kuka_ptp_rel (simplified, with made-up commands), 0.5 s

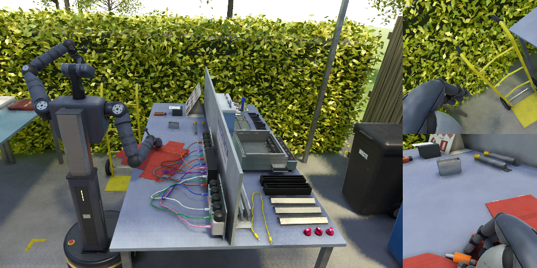R joints -33 17 22 119 21 -39 57, 387 -392 16, 50 37 -79, 62 -79 2, 6, tips 16 33 124, 15 65 126, 6 43 74, -10 40 65, -22 39 59. L joints 129 33 -82 85 91 -99 52, 530 143 589, 0 0 -100, -100 0 0, 96, tips 15 12 123, 21 -106 124, 4 -106 125, -13 -107 122, -28 -104 102. Torso joints 761. Base. Camera -1511 -630 1081, 89 -7 -45, -6 -100 4

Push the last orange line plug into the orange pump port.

R: PTP_REL {A1 -0.07, A2 0.07, A3 0.11, A4 0.19, A5 0.09, A6 -0.17, A7 0.04}
R: GRIP(0.2)
R: SET_thumb({thumb_x 1.1, thumb_y 9.8, thumb_z -0.5})
R: SET_index({index_x 2.4, index_y -14.1, index_z -1.3})
L: PTP_REL {A1 -0.02, A2 -0.03, A3 -0.01, A4 -0.06, A5 -0.01, A6 0.01, A7 -0.03}
